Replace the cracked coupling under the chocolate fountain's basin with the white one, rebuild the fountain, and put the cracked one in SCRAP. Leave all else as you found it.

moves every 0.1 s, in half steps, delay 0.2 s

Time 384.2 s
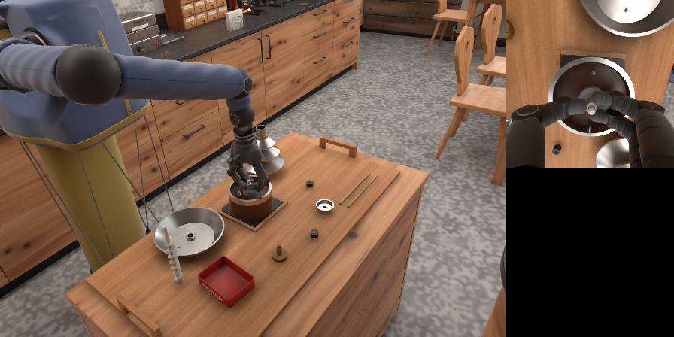C533 R482690509501600500423501563004t500485658i515512660m485510660e414560437

hold
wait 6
R499498504t500501500i500499500
Rt500499500i500499500
R499500503t500498500i500502500m500502500
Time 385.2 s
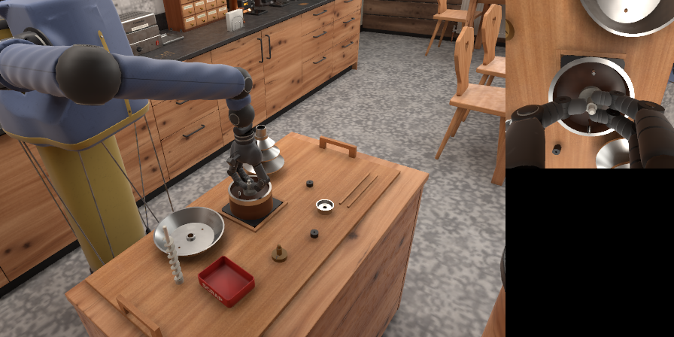C533 R482690509501600500423501563004t500485658i515512660m485510660e414560437

R499502503t500497500i500503500m500503500
Rt500496500i500505500m500505500
Rt500493500i500509500m500510500
Rt500495500
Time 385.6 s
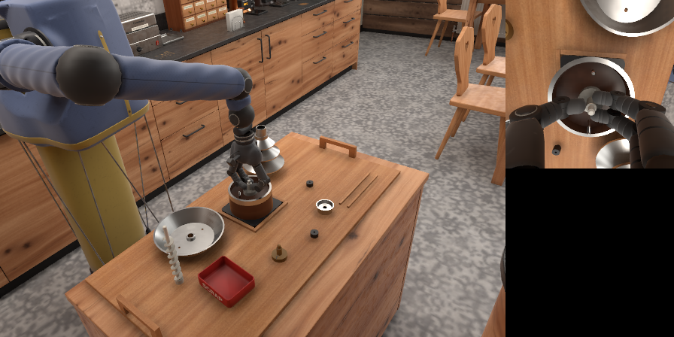C533 R482691509501600500423500563008t500482658i515513660m485512660e414560437

hold
hold
R499474503
R499448503t500497500i500503500m500503500
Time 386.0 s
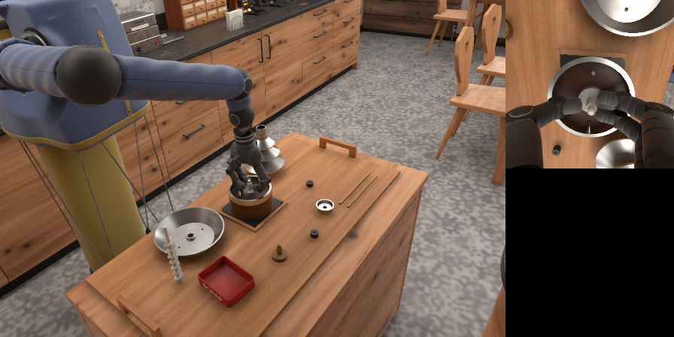C533 R482691509501600500423501563022t500477658i515521660m485521660e414561437

R497430503t500493500i500507500m500507500
R491426499m500507500
R472438484
R452456470e452470463
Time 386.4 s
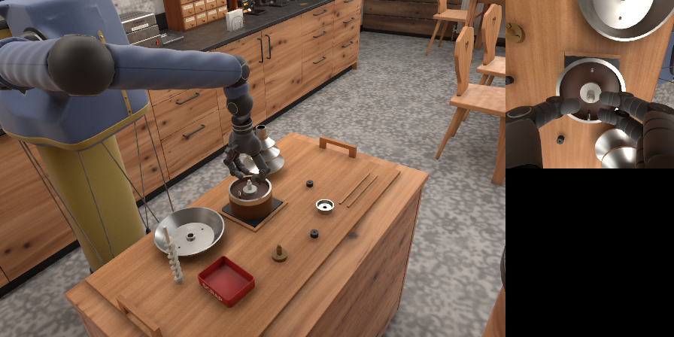C533 R481680509501600500423501563030t500473658i515525660m485525660e412555436

R432478455e439482451
R420496449e433500444
R417512446e428508442
R419522447
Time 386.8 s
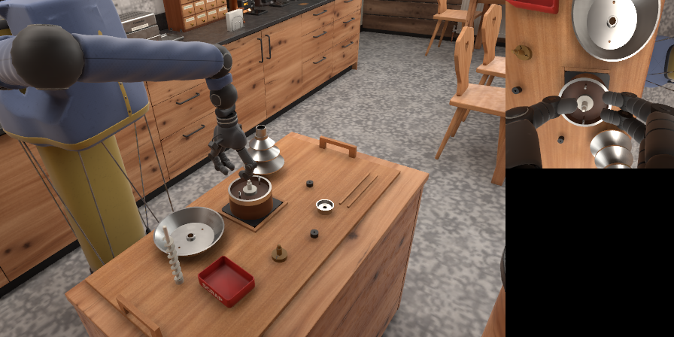C533 R469672501501600500423501563037t500469658i515528660m485528660e401548429

R422530448
R422536450
R425544453e435532456
R429552456e439534461
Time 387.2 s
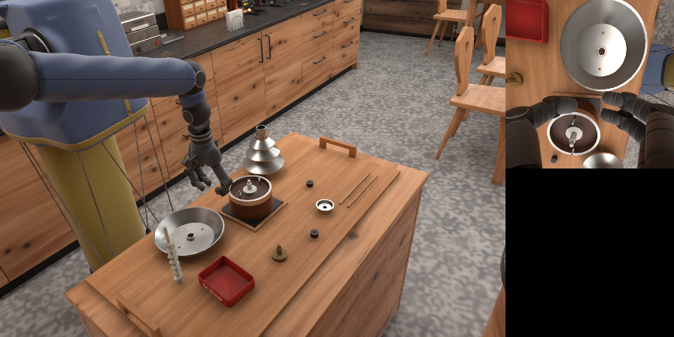C533 R451678489501600500423501563037t500469658i515528660m485529660e385551416

R438560460499500503500e446542465
R449564466e454546469
R468556479e475540483
R485542492e488530489
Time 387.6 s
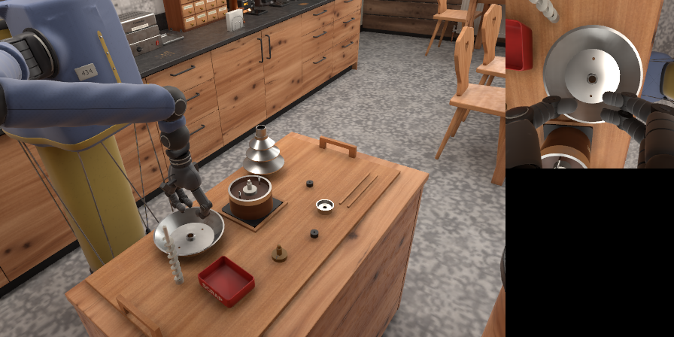C533 R437690479500600500423500563037t500469658i515528660m485529660e372558408

R496522499e494518494
hold
R499496503
hold
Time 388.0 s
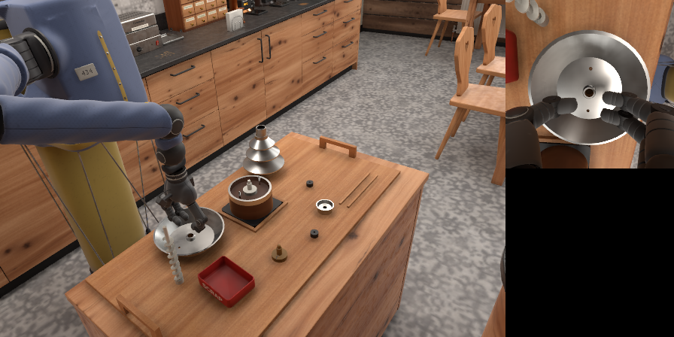C533 R433698477500600500423500563037t500469658i515528660m485529660e369565405

hold
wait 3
R502514499
R501534497
R502542499
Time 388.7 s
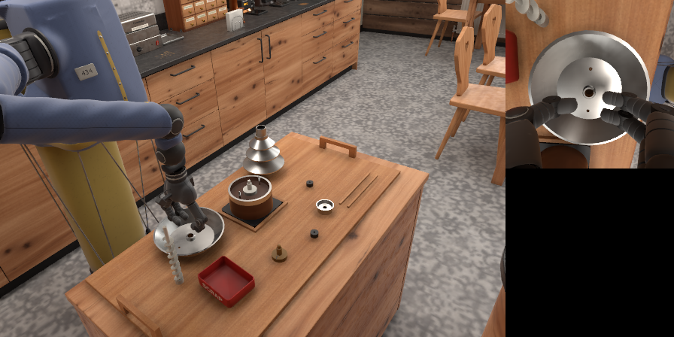C533 R433698477500600500423500563037t500469658i515528660m485529660e369565405

R500540500
R499530503
R499520503
hold
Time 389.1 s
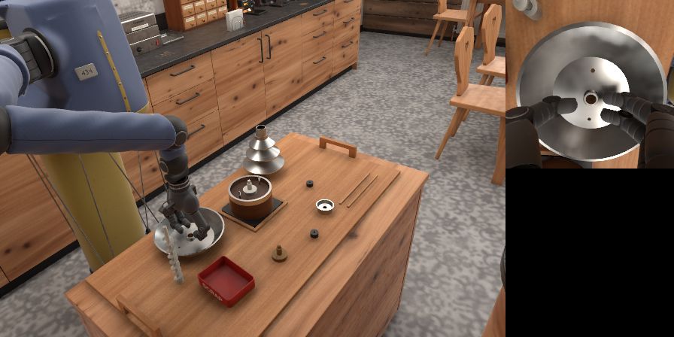C533 R434707476500600500423500563037t500469658i515528660m485529660e370571405

R499500503
hold
hold
hold
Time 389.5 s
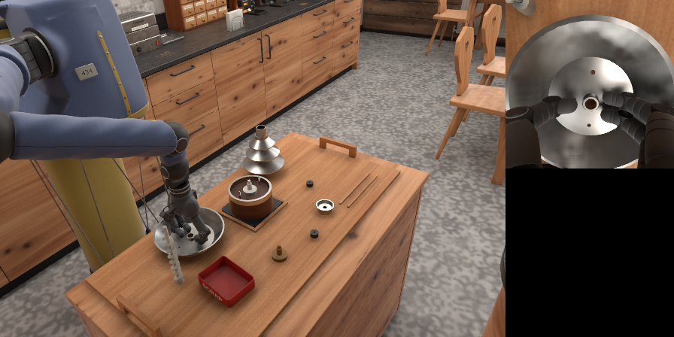C533 R434710476500600500423500563037t500469658i515528660m485529660e371573405

R499502504
R499506504
R501508502e497502497
R501508502
R499496503
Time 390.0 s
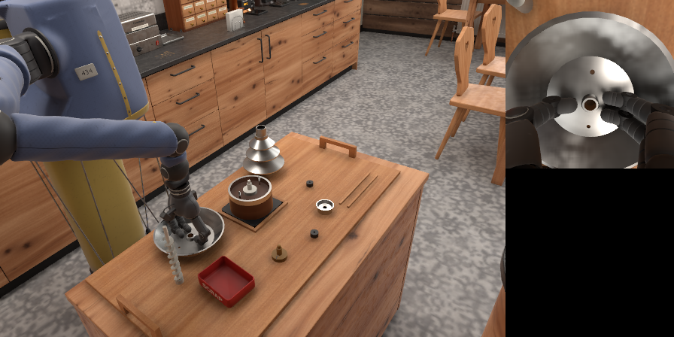C533 R434711476500600500423500563037t500469658i515528660m485528660e371574405

hold
hold
R501498502
hold
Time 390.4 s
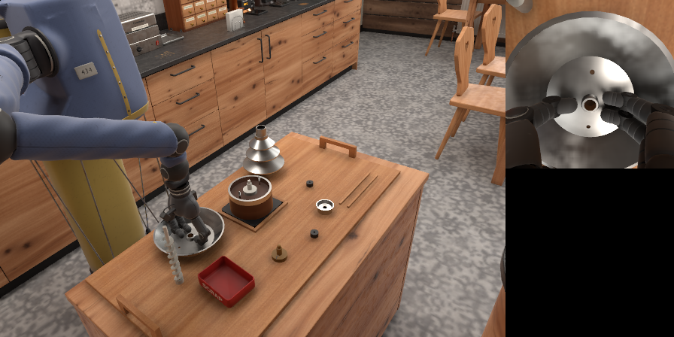C533 R434711476500600500423500563037t500469658i515528660m485529660e371573406

hold
Rt500506500i500495500m500495500
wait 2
Rt500503500i500495500m500495500
Ri500495500m500495500
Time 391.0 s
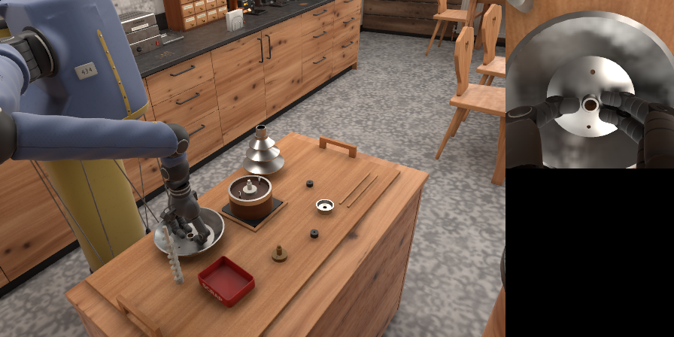C533 R434711476500600500423500563028t500474658i515525660m485525660e371573406

Rt500502500
Rt500503500i500495500m500495500
Rt500499500i500500501m500495500
Rt500498500i500501500
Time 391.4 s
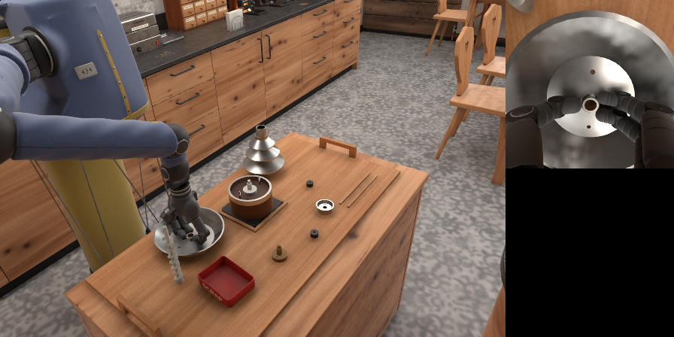C533 R434711476500600500423500563021t500476658i515520660m485520660e371573406

Rt500504498i500496498m500497499
Rt500512494i500490495m500492495
Rt500512495m500493496
Rt500509496
Rt500511495i500490495m500492496
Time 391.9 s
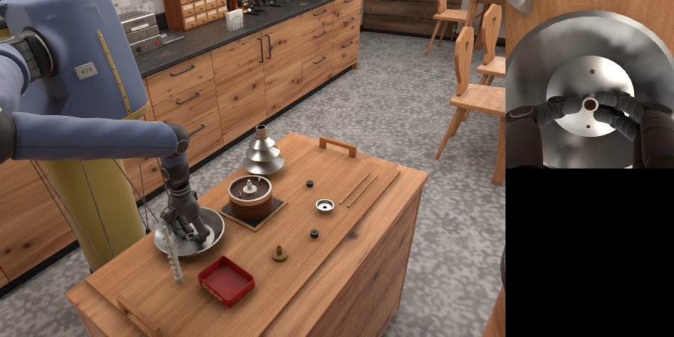C533 R434711476500600500423500563018t500477658i515519660m485516660e371573406

Rt500512494i500488495m500491495
hold
Rt500514493i500487494m500490495
Ri500486494
hold
R499494503
R499486503
R499474503i500485493m500489495
R501460502t500515492i500483491m500488494
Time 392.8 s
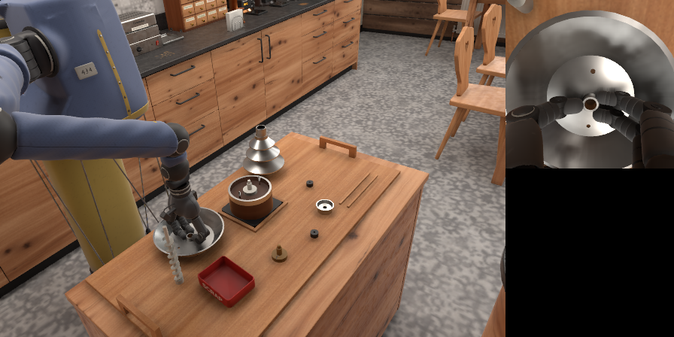C533 R434710476500600500423500563016t500479658i515519661m485516659e371573406

R501446504t500517490i500481489m500487493
R504436507t500519489m500486492
R510428511
R521418518t500520488i500479488m500485492
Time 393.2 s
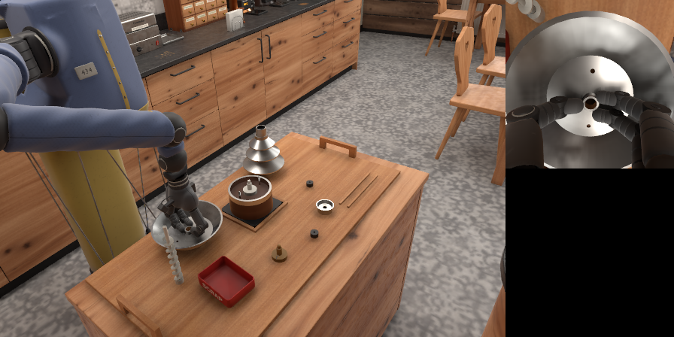C533 R434702476500600500423500563016t500479658i515519661m485515660e370569405

R532414525e515450514
R546418535e530452522
R556426542e546456531
R568438551e559464537
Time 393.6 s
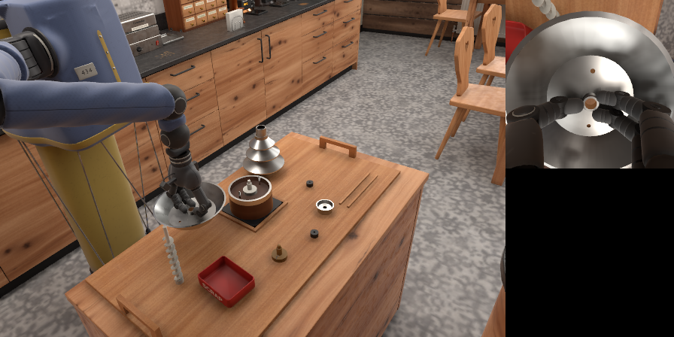C533 R440685480500600500423500563015t500479659i515519661m485515660e371559407

R573454556500500500500e565474542
R578468558e572472552
R580478558e576456563
R578488558e574468564
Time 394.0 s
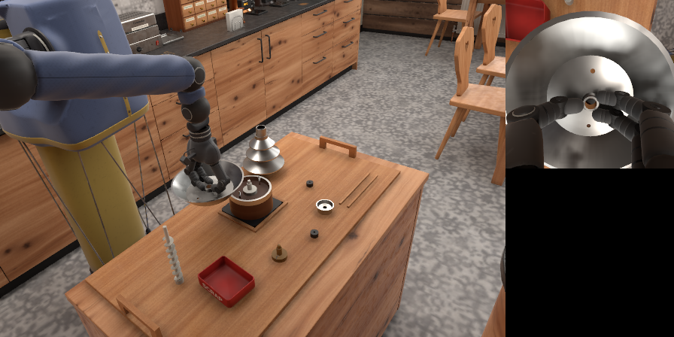C533 R455674491500600500423500563015t500479659i515519662m485515660e384550416

R577498559e569496555
R568508551e559514546
R559516544t500520488i500478486m500485492e551520540
R545524534e539522529
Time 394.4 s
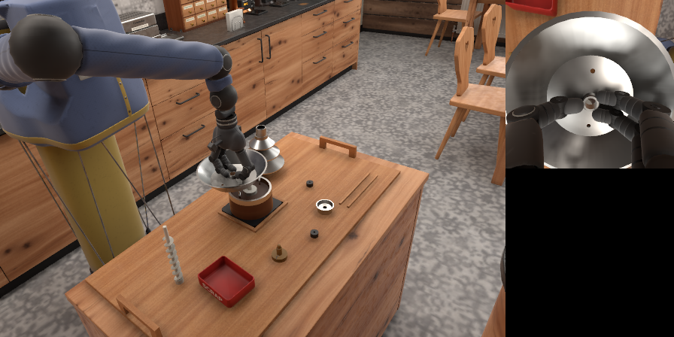C533 R472673503500600500423500563015t500479659i515519662m485515660e402544430

R529526524e530526522
R513528513e515526506
R501528504e506524498
R499520503e503520497
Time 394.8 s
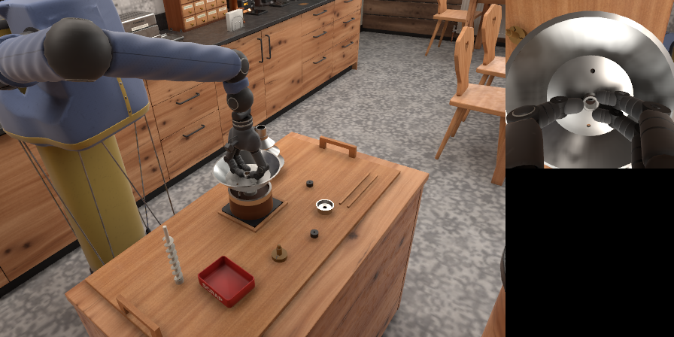C533 R482679509500600500423500563015t500479659i515519661m485515660e412548438

R499512503e501514496
Re502508499
R499496504500502500500
R499494504
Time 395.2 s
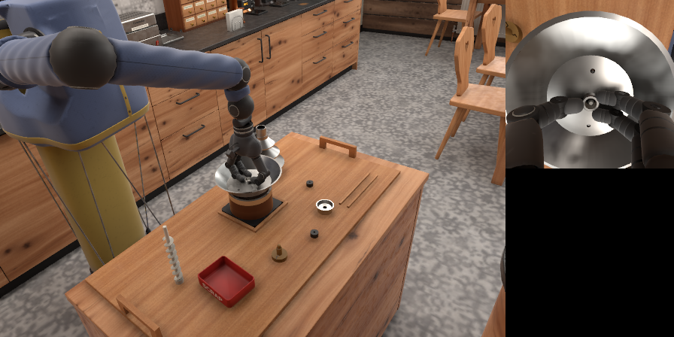C533 R481684509500600500423500563015t500479659i515519662m485515660e413552438

R499496503
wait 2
R499496503
hold
Rm500486493
R499496503
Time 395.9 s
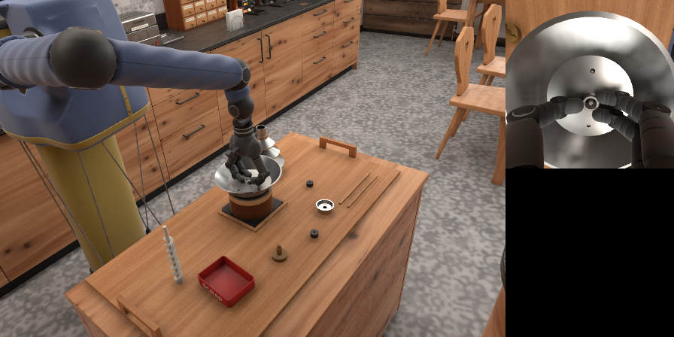C533 R481684509500600500423500564015t500479659i515519662m485515660e413552438

hold
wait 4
Ri500477485
R501496504503498501500
R502498506
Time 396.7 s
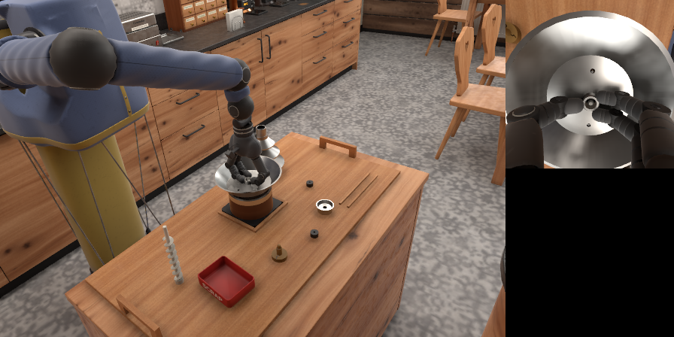C533 R481684509500600500423500564015t500479659i515519662m485515660e413553438

R501502504503500501500
R499506504
R499506503
R499504503
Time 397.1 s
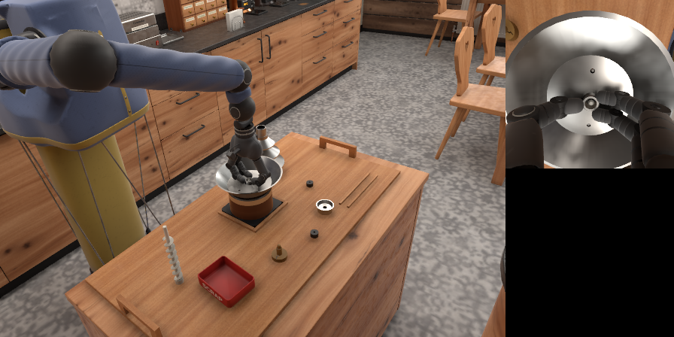C533 R482685509499600502423498564015t500479659i515519661m485515660e413554438

R499504503
R499506503
R501506502
R501504502
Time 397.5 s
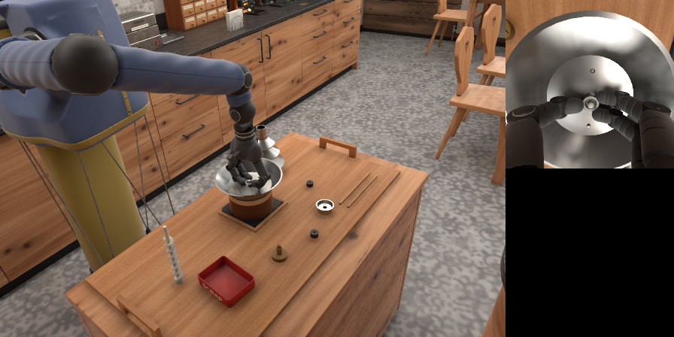C533 R482687510499600502423498564015t500479659i515519661m485515660e413555438

R499504503
R499504503
R499496503
hold
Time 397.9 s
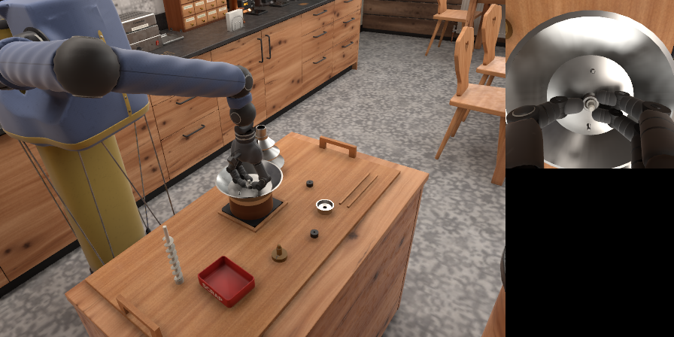C533 R482689510499600502423498564015t500479659i515519661m485514660e414556438

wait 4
R499498503t500513493i500484490m500491496
Rt500503499i500496498m500498499
Rt500499500i500501500m500501500
Rt500497500i500503500m500503500
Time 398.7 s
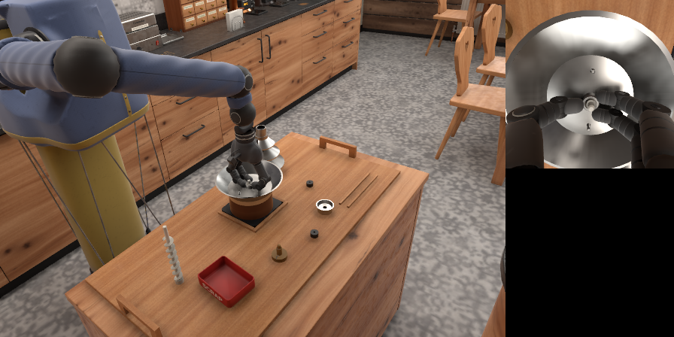C533 R482689510499600502423498564016t500479659i515519661m485514661e414557438

Rt500496500i500504500m500504500
Rt500495500i500505500m500508500
Rt500491500i500509499m500514500
Rt500494500i500506499m500511500
Rt500497500m500507500
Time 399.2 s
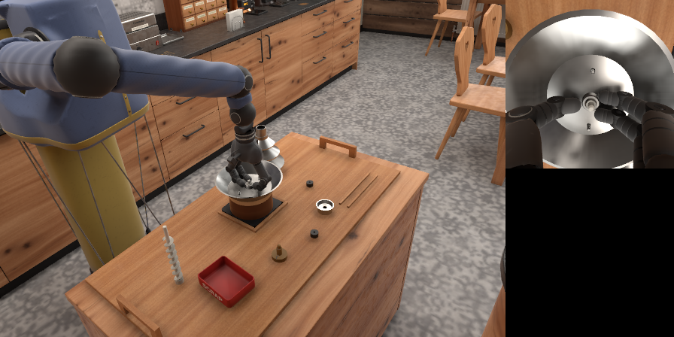C533 R482689510499600502423498564025t500474659i515524662m485520661e414557438

Rm500502500
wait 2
R501496502
hold
R499494503
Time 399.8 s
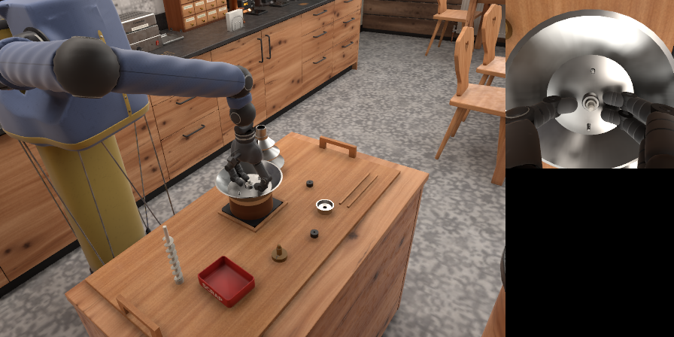C533 R482689510499600502423498564037t500470659i515529661m485529661e414557438

R499490503
R499488503
hold
hold
